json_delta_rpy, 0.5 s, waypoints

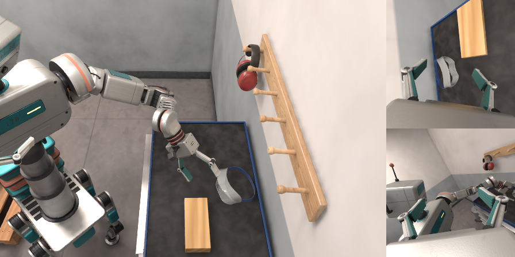R 389 -66 562, -38 92 -8, 89 34 -30, 144. L 668 384 141, 65 11 -75, -70 -29 -65, 128. Camera 1057 -144 1133, -44 51 -74, 73 68 4

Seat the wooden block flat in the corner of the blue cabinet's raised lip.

{"right": {"position": {"x": 0.0, "y": -0.1, "z": 0.0}}, "left": {"position": {"x": 53.4, "y": -88.1, "z": -42.8}, "rotation": {"roll": -26.9, "pitch": 22.8, "yaw": 7.7}}}
